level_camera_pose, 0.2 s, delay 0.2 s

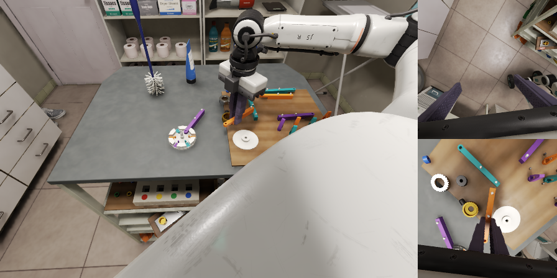R 85 411 428, 0 100 0, 62 0 -78, 11. L -572 252 -166, 0 100 0, 74 0 67, 128. Base. Head -42 50. Camera 474, 0 77 64, 100 0 0
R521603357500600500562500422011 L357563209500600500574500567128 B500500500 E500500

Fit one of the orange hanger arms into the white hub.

R500603351500600500518500402000 L357563208500600500574500567128 E501500
